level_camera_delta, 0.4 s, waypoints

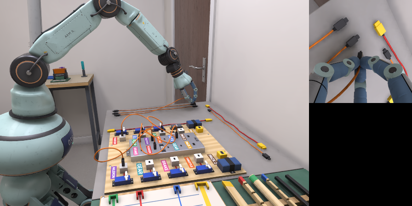R 181 316 995, 48 88 4, 51 -24 -83, 1, tips 0 -10 147, 7 3 148, -8 4 147. Base. Camera 367, -1 31 95, 100 4 0

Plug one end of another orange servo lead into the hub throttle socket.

R502500498499501511499t500507496i491497493m501500500 B500500500
